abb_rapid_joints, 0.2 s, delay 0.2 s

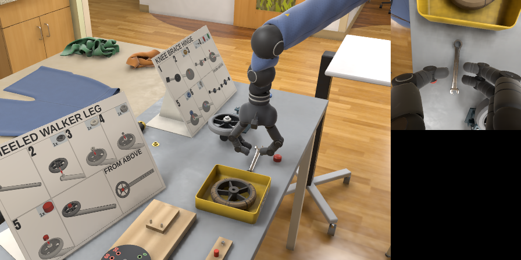R joints 114 40 -120 120 -69 9 146, 656 -206 865, -1 0 -100, 93 36 -1, 26, tips 0 -25 158, 15 23 160, -15 23 160. Torso joints 601. Base. Camera 115 740 1585, 55 -66 -51, -77 -64 1
MoveAbsJ [114.1,39.9,-120.3,120.1,-69.0,9.0,146.1], vmax, fine, tool0;
g_MoveTo 26.0;
Set_thumb [0.0,-25.1,158.3];
Set_index [15.2,23.5,159.7];
Set_middle [-15.2,23.4,160.1];
Set_torso [601.4];
Set_base [0.0,0.0,0.0];

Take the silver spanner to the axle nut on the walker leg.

MoveAbsJ [113.0,40.2,-120.4,120.1,-68.4,7.8,145.2], vmax, fine, tool0;
g_MoveTo 26.6;
Set_thumb [0.0,-25.0,158.3];
Set_index [15.2,23.6,159.7];
Set_middle [-15.2,23.5,160.1];
